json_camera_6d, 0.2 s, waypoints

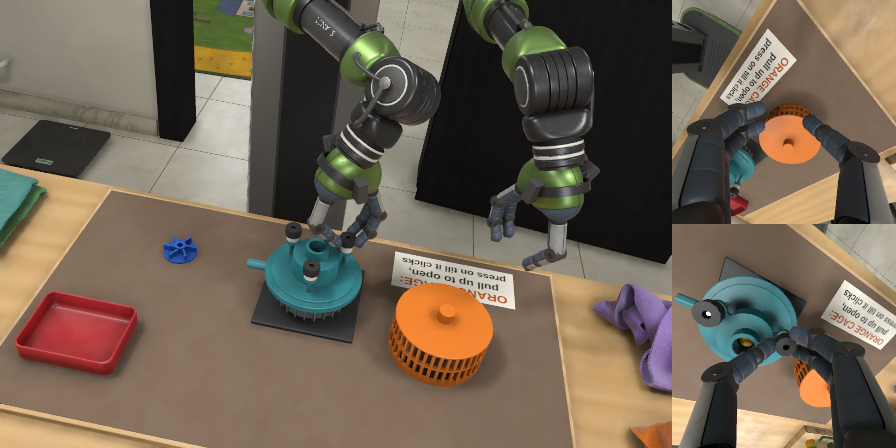R 15 18 921, -1 72 69, 92 -27 29, 14, tips 0 -16 145, 12 14 146, -12 15 146. L 251 30 887, -18 67 72, 47 70 -54, 41, tips 0 30 145, 12 -28 147, -12 -29 147. Base. Camera 740, 12 -75 -65
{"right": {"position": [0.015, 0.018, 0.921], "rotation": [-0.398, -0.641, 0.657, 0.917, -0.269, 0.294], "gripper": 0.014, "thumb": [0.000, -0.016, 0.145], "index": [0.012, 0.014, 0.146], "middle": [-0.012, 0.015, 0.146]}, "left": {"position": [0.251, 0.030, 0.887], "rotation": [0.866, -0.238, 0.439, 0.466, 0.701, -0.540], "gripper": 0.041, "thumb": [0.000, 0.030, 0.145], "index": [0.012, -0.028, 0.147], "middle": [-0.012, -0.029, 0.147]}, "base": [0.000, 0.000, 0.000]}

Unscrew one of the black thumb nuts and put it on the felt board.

{"right": {"position": [0.015, 0.018, 0.919], "rotation": [-0.967, -0.237, 0.098, 0.239, -0.694, 0.679], "gripper": 0.000, "thumb": [0.000, -0.007, 0.141], "index": [0.012, 0.011, 0.144], "middle": [-0.012, 0.009, 0.144]}, "left": {"position": [0.252, 0.029, 0.887], "rotation": [0.868, -0.234, 0.439, 0.464, 0.699, -0.544], "gripper": 0.040, "thumb": [0.000, 0.030, 0.145], "index": [0.012, -0.029, 0.147], "middle": [-0.012, -0.029, 0.147]}, "base": [0.000, 0.001, 0.000]}
